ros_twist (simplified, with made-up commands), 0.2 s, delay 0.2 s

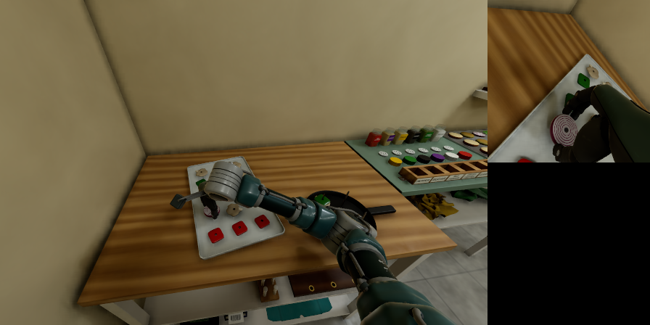R 525 -13 902, -1 -1 -100, 97 26 -1, 44, tips 15 17 124, 24 75 125, 6 76 125, -9 40 61, -21 39 55. Base. Head -14 37. Camera 138 -24 1373, 77 -19 -61, -25 -97 0

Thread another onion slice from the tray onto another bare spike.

twist: {linear: {x: -0.039, y: -0.234, z: 0.045}, angular: {x: 0.00, y: 0.00, z: 0.00}}
gripper: {position: 0.029}
thumb: {thumb_x: 0.000, thumb_y: 0.000, thumb_z: 0.000}
index: {index_x: 0.000, index_y: 0.000, index_z: 0.000}
middle: {middle_x: 0.000, middle_y: 0.000, middle_z: 0.000}
ring: {ring_x: -0.005, ring_y: 0.005, ring_z: -0.007}
little: {little_x: -0.001, little_y: 0.001, little_z: -0.006}
cmd_vel: {linear: {x: 0.000, y: 0.000}, angular: {z: 0.00}}
head: {pan: 0.00, tilt: 0.00}
